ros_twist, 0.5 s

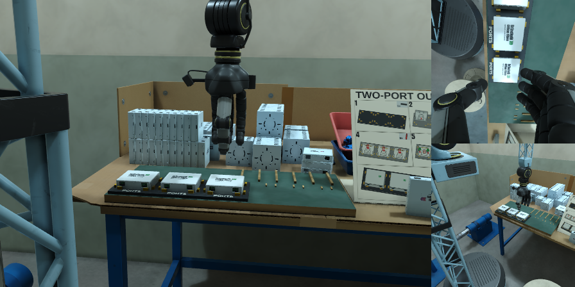R 545 -19 154, 0 1 -100, 93 36 1, 65, tips 0 -45 176, 30 43 178, 0 43 178, -30 43 178. Base. Camera -257 -421 339, 86 46 -21, 47 -88 1

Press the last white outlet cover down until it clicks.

twist: {linear: {x: -0.029, y: -0.012, z: 0.078}, angular: {x: 0.00, y: 0.00, z: 0.00}}
gripper: {position: 0.100}
thumb: {thumb_x: 0.000, thumb_y: -0.024, thumb_z: 0.000}
index: {index_x: 0.000, index_y: 0.024, index_z: 0.000}
middle: {middle_x: 0.000, middle_y: 0.024, middle_z: 0.000}
ring: {ring_x: 0.000, ring_y: 0.024, ring_z: 0.000}
cmd_vel: {linear: {x: 0.000, y: 0.000}, angular: {z: 0.000}}
